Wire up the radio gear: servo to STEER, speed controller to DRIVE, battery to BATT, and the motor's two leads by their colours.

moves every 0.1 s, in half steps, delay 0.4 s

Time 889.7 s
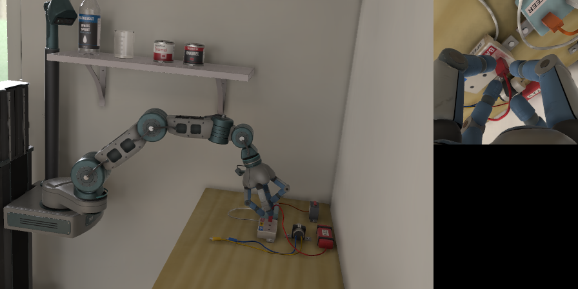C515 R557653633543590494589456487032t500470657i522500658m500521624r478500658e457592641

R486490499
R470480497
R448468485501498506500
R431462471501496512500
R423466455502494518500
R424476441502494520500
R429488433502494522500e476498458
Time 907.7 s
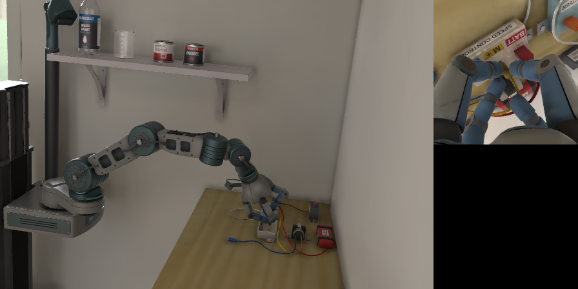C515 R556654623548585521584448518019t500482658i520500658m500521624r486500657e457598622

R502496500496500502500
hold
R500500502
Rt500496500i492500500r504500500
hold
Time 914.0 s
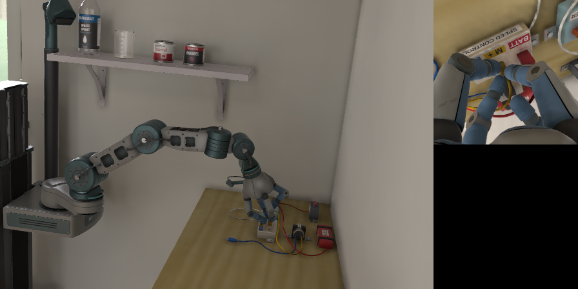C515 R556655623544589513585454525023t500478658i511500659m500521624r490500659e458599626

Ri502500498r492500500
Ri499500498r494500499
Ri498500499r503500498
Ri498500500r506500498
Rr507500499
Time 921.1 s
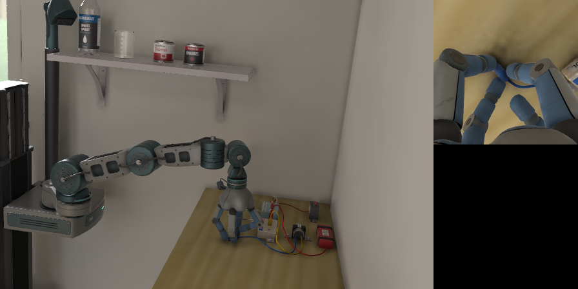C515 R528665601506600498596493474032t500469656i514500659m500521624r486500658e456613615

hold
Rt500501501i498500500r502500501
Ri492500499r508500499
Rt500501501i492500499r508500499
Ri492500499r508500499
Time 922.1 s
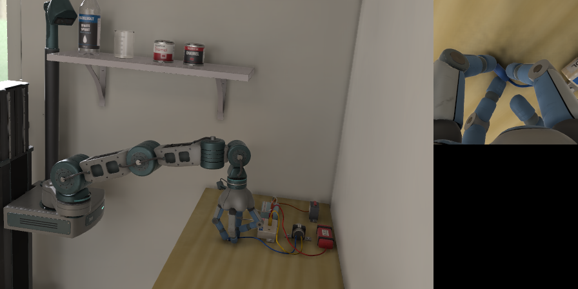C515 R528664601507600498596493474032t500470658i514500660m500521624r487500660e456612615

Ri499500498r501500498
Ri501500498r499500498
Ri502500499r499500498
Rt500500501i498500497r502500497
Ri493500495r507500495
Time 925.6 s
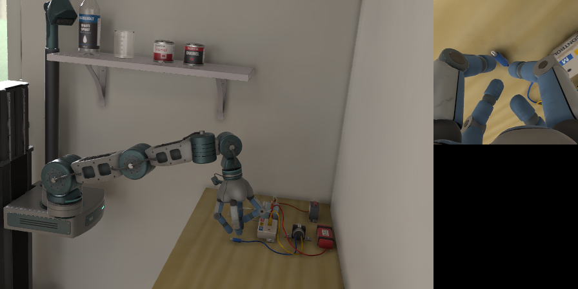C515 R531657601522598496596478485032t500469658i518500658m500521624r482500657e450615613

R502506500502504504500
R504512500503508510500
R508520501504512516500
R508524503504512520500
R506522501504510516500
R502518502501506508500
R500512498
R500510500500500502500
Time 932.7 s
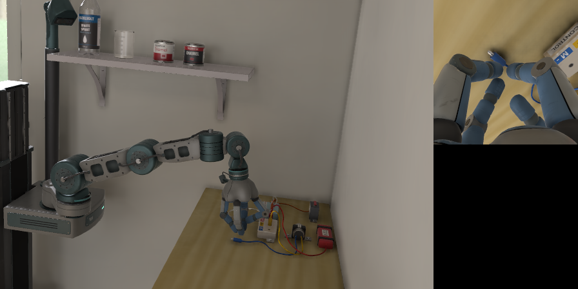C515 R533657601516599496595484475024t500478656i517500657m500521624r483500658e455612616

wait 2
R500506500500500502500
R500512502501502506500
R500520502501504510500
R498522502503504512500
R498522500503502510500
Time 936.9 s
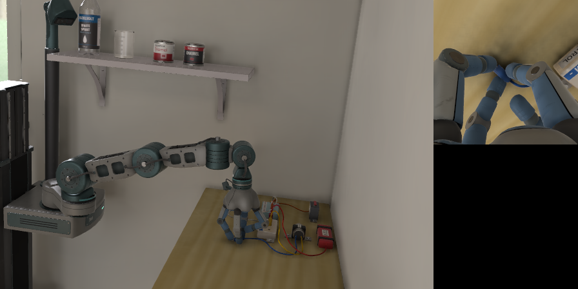C515 R532665602507600498596493472031t500470657i513500660m500521624r487500660e460614617

Rt500499500i488500493r514500493
R502490500500500496500
R502476500497500492500t500501499i494500499r506500499
R502466500497500488500i491500498r509500498
R504468498497500488500i491500498r509500498
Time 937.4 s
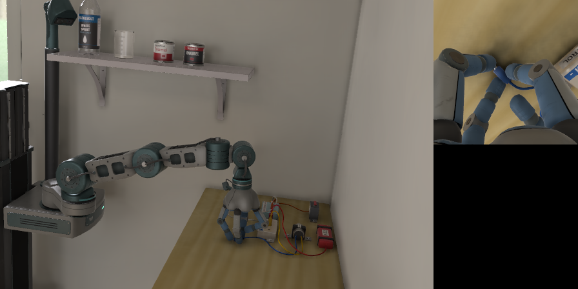C515 R532665602507600498596493472033t500469658i513500658m500521624r487500658e460614617

R504478498497500492500i488500496r512500496
Ri484500493r515500493
Ri484500491r516500491
hold
Rt500504500i497500497r503500497
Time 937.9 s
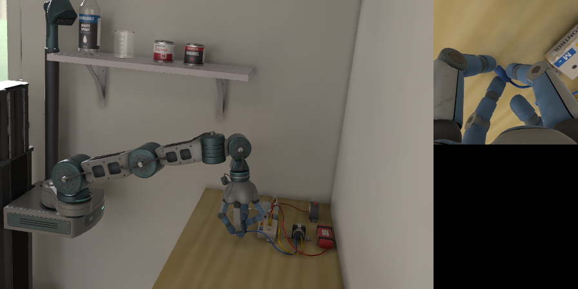C515 R533658601515599495595485472032t500470657i513500660m500521624r487500660e457615616

Rr503500497
Ri495500496r504500496
Rt500502501i492500495r508500495
Rt500503501i488500493r511500494
Ri485500492r514500493
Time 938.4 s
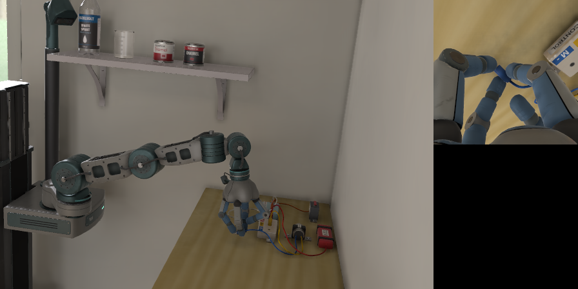C515 R534658601515599495595484472029t500472657i514500660m500521624r487500659e457615616

Rt500503499i484500492r515500493
hold
hold
Rt500500499i495500499r505500498
Rt500499498i492500497r508500497
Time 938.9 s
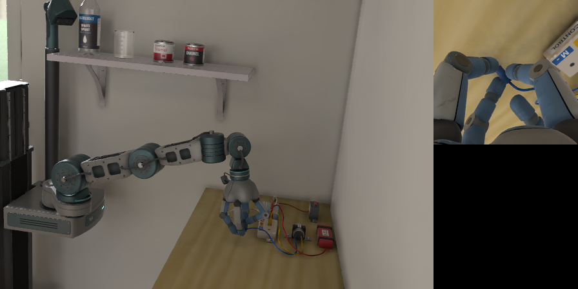C515 R534658601515599495595484472028t500474659i513500658m500521624r487500658e457615616

Ri489500496r511500496
Rt500501498i485500493r514500494
Rt500501500i483500491r516500492
Rt500505501i482500490r518500490
hold
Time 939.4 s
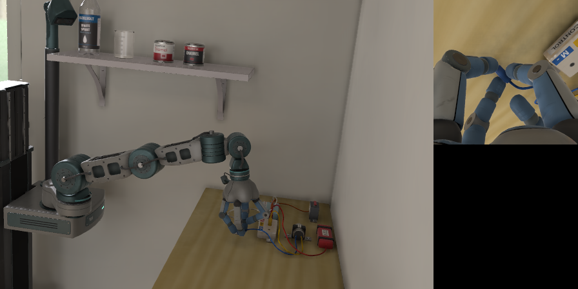C515 R534658601515599495595484472029t500473657i513500659m500521624r487500659e457615616

Rt500506501
Rt500508500
Rt500510499
Rt500510497
hold
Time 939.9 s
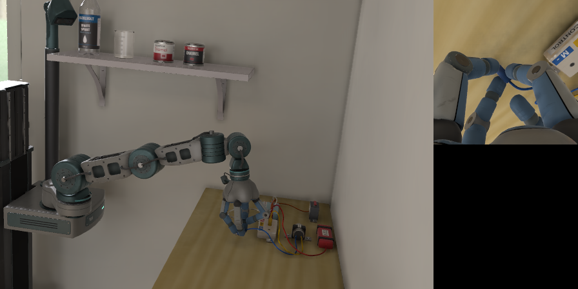C515 R534658601515599495595484472026t500476658i513500659m500521624r487500659e457615616

Rt500494499i495500497r505500497
Rt500488499i493500495r507500495
Rt500486499i492500495r509500495
Rt500495500i488500493r512500493
Rt500503501i485500492r515500492
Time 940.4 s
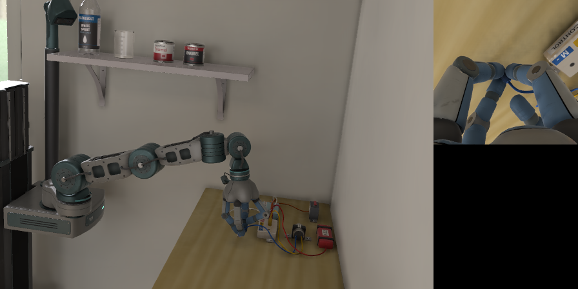C515 R534658601515599495595484472019t500482657i513500659m500521624r487500659e457615616

Rt500507501i483500491r517500491
hold
hold
hold
hold
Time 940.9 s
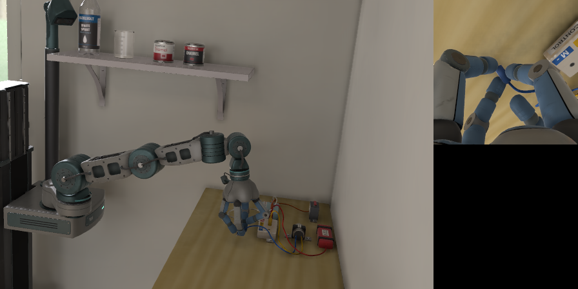C515 R534658601515599495595484472026t500475657i513500658m500521624r487500658e457615616

hold
hold
hold
hold
hold
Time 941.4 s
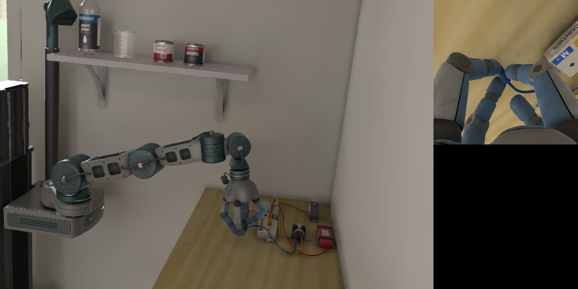C515 R534658601515599495595484472024t500478657i512500658m500521624r487500659e457615616

hold
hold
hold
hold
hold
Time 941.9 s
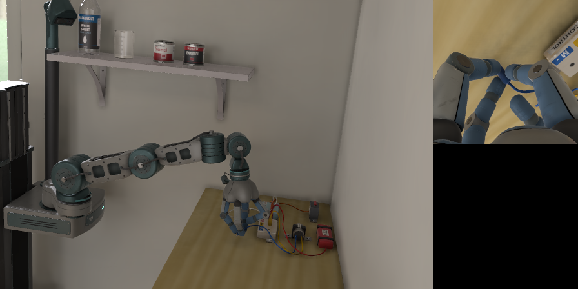C515 R534658601515599495595484472024t500478657i512500658m500521624r487500659e457615616

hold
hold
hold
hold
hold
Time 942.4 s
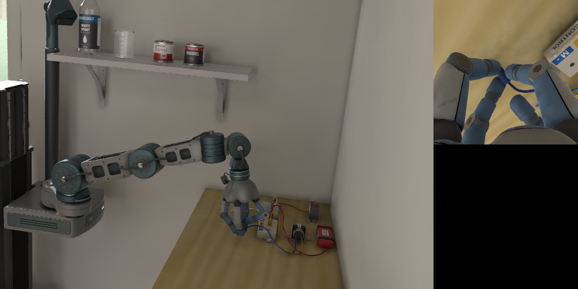C515 R534658601515599495595484472024t500478657i512500658m500521624r487500659e457615616

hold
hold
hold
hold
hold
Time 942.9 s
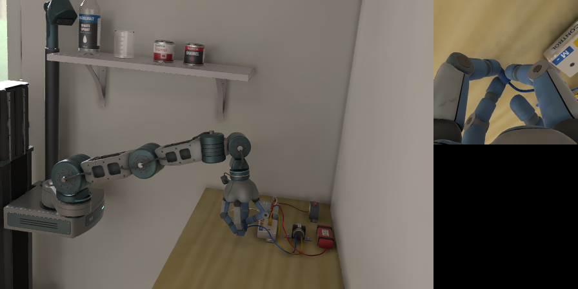C515 R534658601515599495595484472024t500478657i512500658m500521624r487500659e457615616

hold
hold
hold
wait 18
Rt500502500i497500499r504500498
Ri495500499r508500497
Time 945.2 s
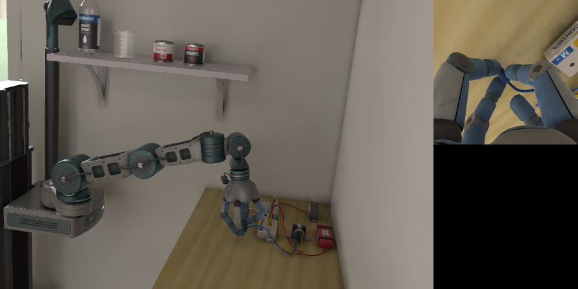C515 R534658601515599495595484472024t500478657i512500658m500521624r487500659e457615616

Rt500502500i492500498r512500495
Ri489500496r515500494
Ri485500493r516500492
Ri483500491r518500490
Ri482500491
hold
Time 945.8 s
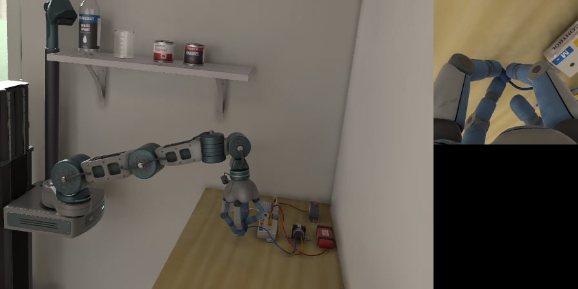C515 R534658601515599495595484472022t500480657i514500660m500521624r488500659e457615616

hold
hold
hold
hold
hold
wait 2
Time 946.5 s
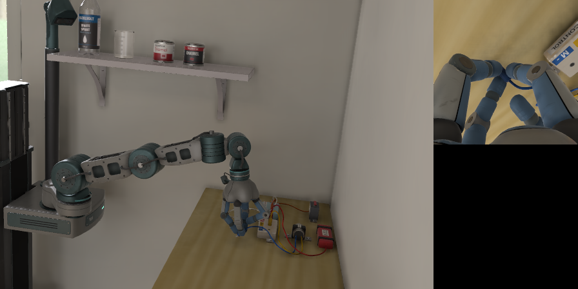C515 R534658601515599495595484472022t500480657i514500660m500521624r488500659e457615616

hold
hold
hold
hold
hold
hold
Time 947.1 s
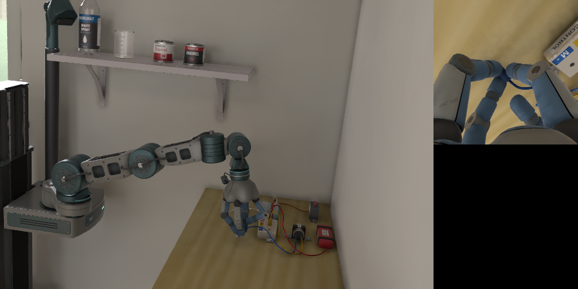C515 R534658601515599495595484472022t500480657i514500660m500521624r488500659e457615616

hold
hold
hold
hold
hold
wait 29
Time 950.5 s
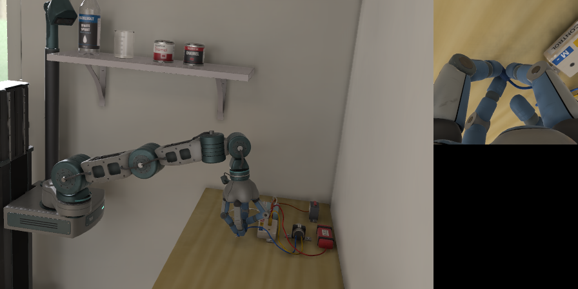C515 R534658601515599495595484472022t500480657i514500660m500521624r488500659e457615616

hold
R500498500
R502492502502496496500
R504486504503492490500
R507474505502486482500
R513468507504480476500
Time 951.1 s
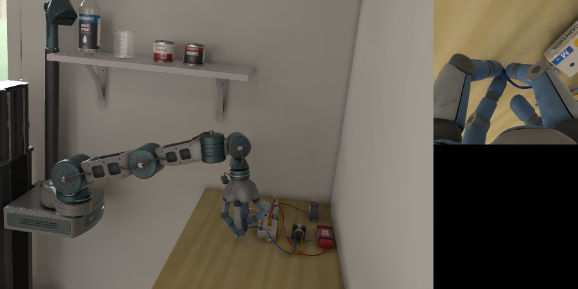C515 R534658601515599495595484472022t500480657i514500660m500521624r488500659e457615616

R519468512505478471500
R524474516507478471500
R530480517507478471500
R532486517505478471500
R532490519505476469500
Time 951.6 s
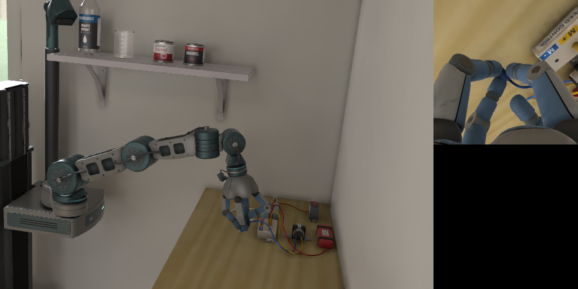C515 R536652603529596500594471483022t500480657i514500660m500521624r488500659e449606614

R534494521505476469500e492524481
R536502520507478471500e494526482
R536506520507478471500e498528482
R532510519505480473500
R530516517504484478500
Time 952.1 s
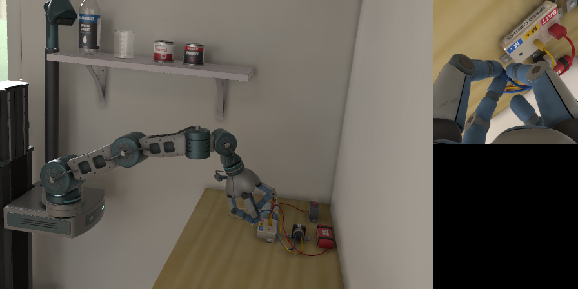C515 R545648608552585513585448500022t500480657i514500660m500521624r488500659e444607610

R523516514503490488500
R517512508
R508510503
R502510502
hold
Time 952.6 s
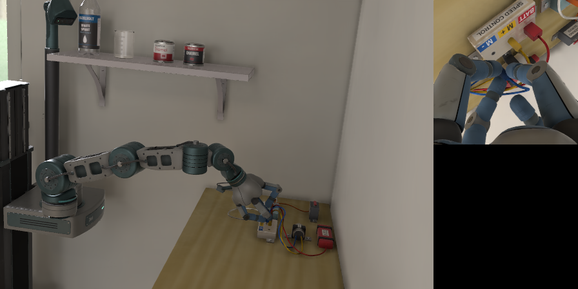C515 R554650614565571526571431510022t500480657i514500660m500521624r489500659e445614607

hold
hold
hold
hold
hold
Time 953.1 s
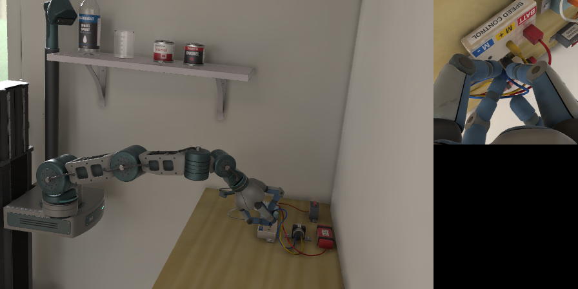C515 R555652614566570527571430511022t500480657i514500660m500521624r489500659e445615608

hold
hold
hold
hold
hold
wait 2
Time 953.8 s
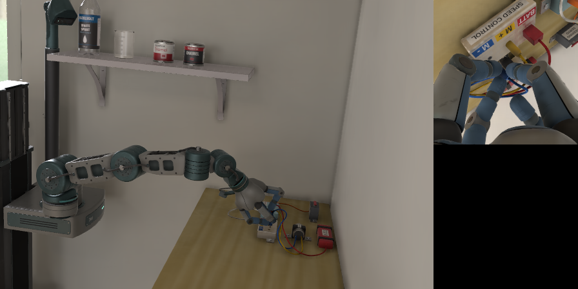C515 R555652614566570527571430511022t500480657i514500660m500521624r489500659e445615608

hold
hold
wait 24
Ri498500497r498500500
Ri500500498r497500500
Ri501500498r496500500
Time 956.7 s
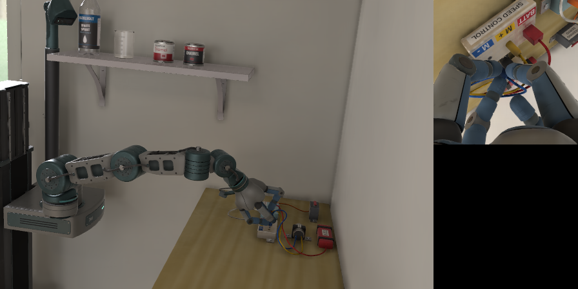C515 R555652614566570527571430511022t500480657i511500659m500521624r492500657e445615608

Ri498500497r499500500
Ri498500498r501500500
Ri498500500r502500500
hold
Ri497500500r504500498
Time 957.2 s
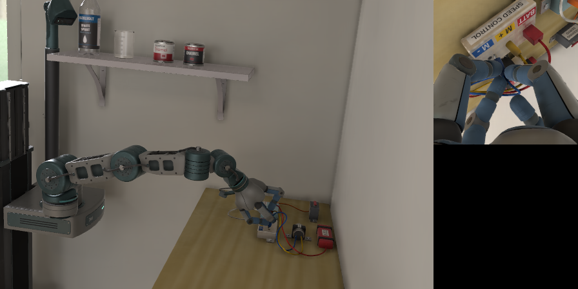C515 R555652614566570527571430511022t500480657i511500657m500521624r488500658e445615608

hold
Ri498500499
hold
hold
hold
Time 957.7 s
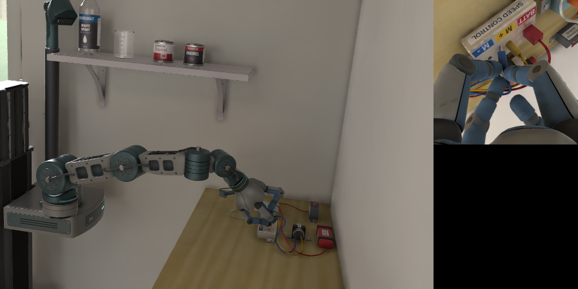C515 R555652614566570527571430511022t500480657i509500657m500521624r489500658e445615608

hold
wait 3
R500496498
R500492498
R499492494
R501492492r503500499
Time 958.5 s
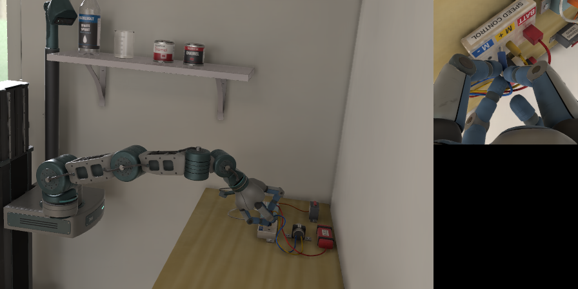C515 R555652614566570527571430511022t500480657i509500657m500521624r490500657e445615608

hold
hold
hold
R500498502488500499500
R498496504476500498500
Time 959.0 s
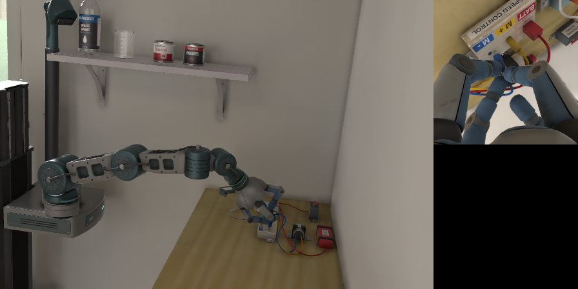C515 R555650613566570527571430511022t500480657i509500657m500521624r490500657e446614607

R497494508472500499500
R497498506474500499500
R498500504482500500500
hold
R500500500
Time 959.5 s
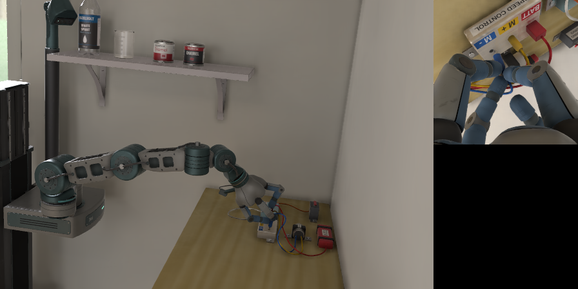C515 R555650613566573518570431520022t500480657i509500657m500521624r490500657e444615611

hold
hold
hold
R500502498
R502502498
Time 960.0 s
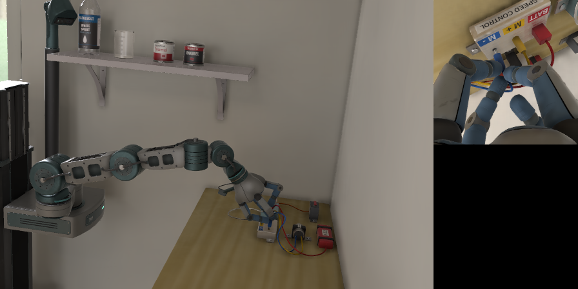C515 R555650614566574512570433525022t500480657i509500657m500521624r490500657e443617614

R502504498
R502504500
R500504500
R500504500
R500506500
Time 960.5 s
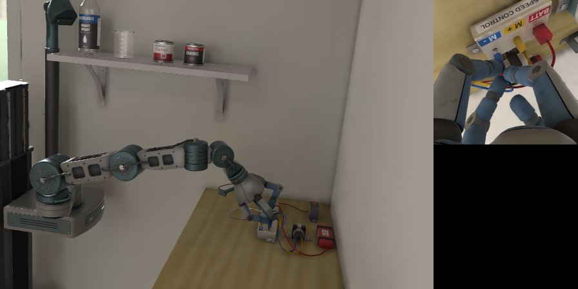C515 R555650614566574512570433525022t500480657i509500657m500521624r490500657e443617614

hold
R500504502
hold
hold
hold
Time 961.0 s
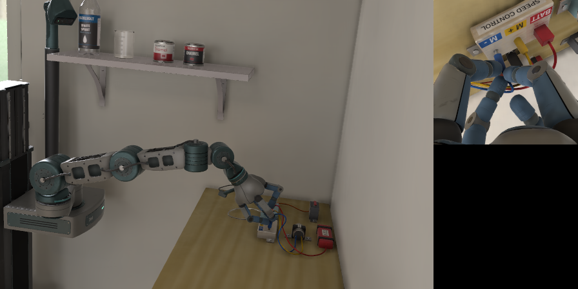C515 R555651613567574512570433525022t500480657i509500657m500521624r490500657e443617613

R500504502
R500504504e498510502
R499504506
hold
R500506502
R500510500
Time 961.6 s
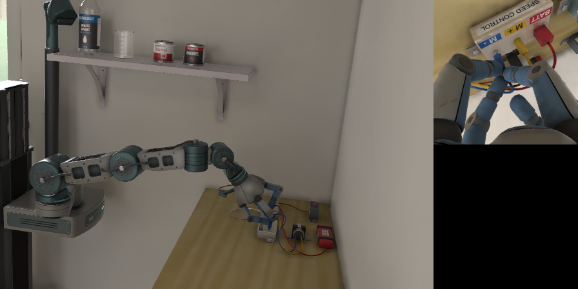C515 R555651614567574512570433525022t500480657i509500657m500521624r490500657e443618614

hold
hold
hold
R500506502
R500508502
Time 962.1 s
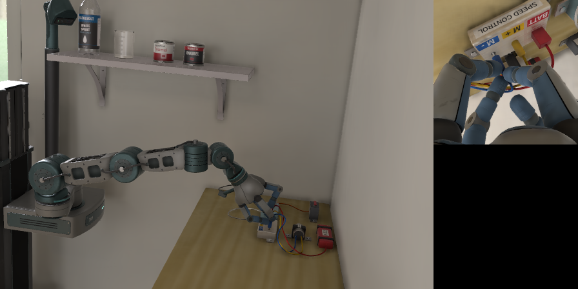C515 R555652615567574512570433525022t500480657i509500656m500521624r490500657e443619614

R500510500
R500512500
R500512500i497500499
R500512502i496500499
Ri495500499r504500498
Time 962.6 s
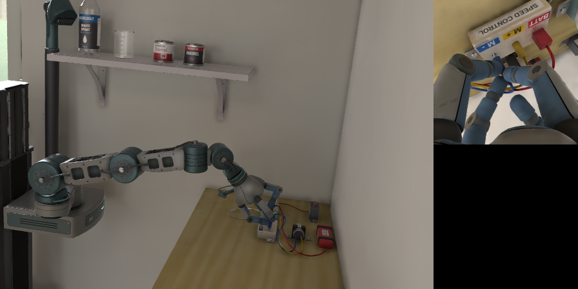C515 R555652615567574512570433525022t500480657i509500656m500521624r490500657e443619614

R500512500i495500499r507500496
Ri495500498r509500495
R500512500r512500493
Ri496500497r510500495
R500514502r507500497
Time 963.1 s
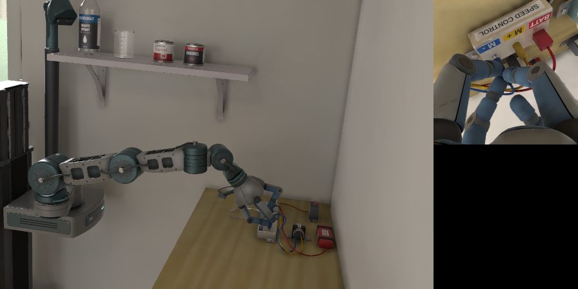C515 R555652615567573512569432525022t500480657i507500657m500521624r490500658e443619614

R498516502i497500496r509500495
R498518502r511500494
R498520498r513500493
R500522498i494500497r513500493
R500524498i492500498r513500494
